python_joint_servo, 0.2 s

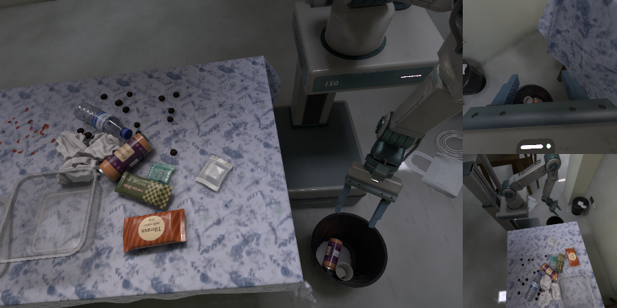R joints 1 57 7 137 -149 59 3, 487 -46 710, 61 -35 -71, -50 -87 0, 71. Torso joints 493. Camera 678 -283 1397, -49 -8 -87, 2 99 -11
arm.servo_j([0.018, 1.002, 0.120, 2.385, -2.596, 1.035, 0.053])
arm.gripper.move(0.071)
torso.move(0.493)

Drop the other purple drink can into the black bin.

arm.servo_j([0.059, 0.839, 0.103, 2.461, -2.556, 0.962, 0.031])
